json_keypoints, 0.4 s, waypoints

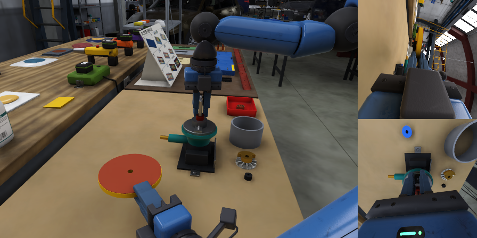R 522 -94 122, 0 0 -100, -91 -42 0, 17. L 523 230 95, 80 -59 0, 0 0 100, 10. Base. Camera 336 523 416, 34 -83 -44, -92 -39 1
{"right": {"points": [522.4, -94.6, 242.2, 538.9, -86.7, 122.2, 505.7, -102.1, 122.2]}, "left": {"points": [426.4, 301.3, 94.7, 523.0, 230.1, 110.1, 523.0, 230.1, 79.8]}, "base": [0.0, 0.0, 0.000]}

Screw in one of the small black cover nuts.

{"right": {"points": [520.2, -94.9, 241.9, 530.1, -92.8, 121.9, 510.4, -96.4, 121.9]}, "left": {"points": [426.3, 301.3, 94.8, 522.8, 230.1, 105.4, 522.9, 230.0, 85.4]}}
